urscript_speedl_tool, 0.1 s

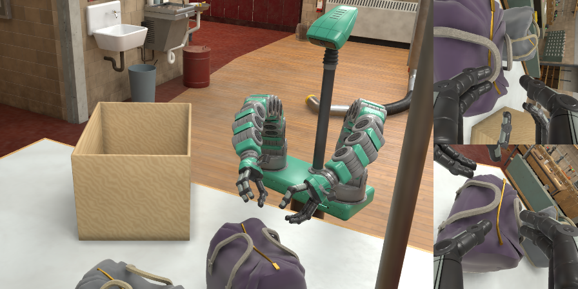R 140 808 1390, 7 42 -90, -72 -61 -34, 36, tips 0 -27 146, 12 26 147, -12 26 147. L 234 803 1316, -77 48 -41, -49 -87 -9, 37, tips 0 28 146, 12 -26 147, -12 -26 147. Camera 1152, 1 41 91, 100 -3 0

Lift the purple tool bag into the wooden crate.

speedl(in_tool([0.000, 0.000, 0.000, 0.00, 0.00, 0.00]), a=5) # right
rq_move(181) # right
set_thumb([0.000, 0.000, 0.000]) # right
set_index([0.000, 0.000, 0.000]) # right
set_middle([0.000, 0.000, 0.000]) # right
speedl(in_tool([0.000, -0.015, 0.032, 0.00, 0.00, 0.00]), a=5) # left
rq_move(181) # left
set_thumb([0.000, 0.000, 0.000]) # left
set_index([0.000, 0.000, 0.000]) # left
set_middle([0.000, 0.000, 0.000]) # left
